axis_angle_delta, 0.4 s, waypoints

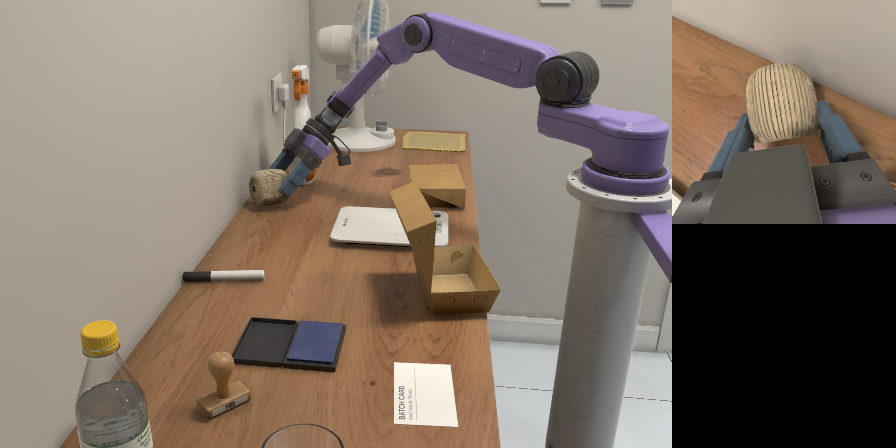R 618 -290 48, 56 44 -71, 62 -79 0, 71. Camera 289 1056 538, 14 -91 -39, -99 -15 0

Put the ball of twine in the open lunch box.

position: -11.5 8.0 7.5; rotation: -0.44 0.43 0.79 12.8; gripper: 6.1
